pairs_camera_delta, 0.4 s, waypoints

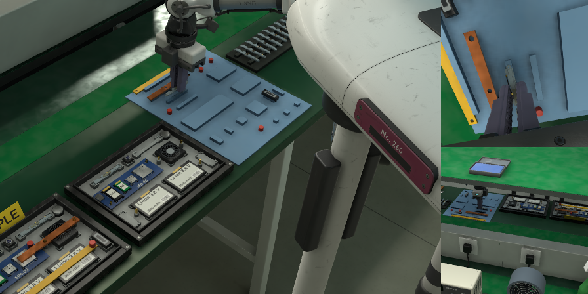R -97 -145 1651, -8 73 67, 77 47 -42, 8. Base. Camera 1040, 7 -74 -67

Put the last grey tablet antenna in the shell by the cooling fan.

position x=-20 y=+37 z=-75 rotation rx=-0.1 ry=+0.2 rz=+0.0 grip=-2 | base forward=+0 left=+0 turn_left=+0.0
